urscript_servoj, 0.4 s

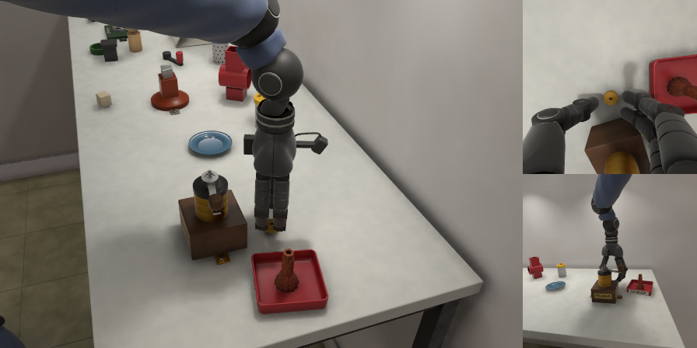R joints -42 137 25 95 -59 30 -104, 780 -522 48, 0 0 -100, -58 -81 0, 36, tips 0 -30 177, 15 29 179, -15 29 179. Torso joints 493. Base. Camera 408 -1071 618, 43 68 -59, 85 -53 2
servoj([-0.7310, 2.3829, 0.4278, 1.6580, -1.0348, 0.5224, -1.8198])
rq_move(194)
set_thumb([0.000, -0.030, 0.177])
set_index([0.015, 0.029, 0.179])
set_middle([-0.015, 0.029, 0.179])
set_torso([0.493])
set_base([0.000, 0.000, 0.0000])

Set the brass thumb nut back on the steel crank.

servoj([-0.7603, 2.3781, 0.4257, 1.6619, -1.0080, 0.4985, -1.8079])
set_middle([-0.015, 0.029, 0.178])
set_base([0.000, 0.000, -0.0002])
